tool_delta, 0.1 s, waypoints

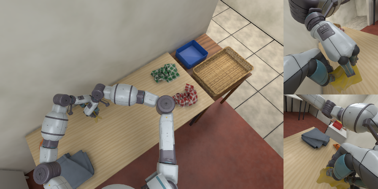R -404 1257 441, 0 100 0, -82 0 -57, 0, tips 22 43 154, 31 63 155, 5 64 154. L -452 1253 513, -1 100 0, -82 0 -57, 0, tips 22 -43 154, 30 -63 155, 6 -63 154. Base. Camera 1500, -3 90 43, 100 4 0

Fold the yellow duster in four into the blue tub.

R500500500t504539482i497473487m502489494 L499499501500500501500t504459482i497526488m501510494 B500487500
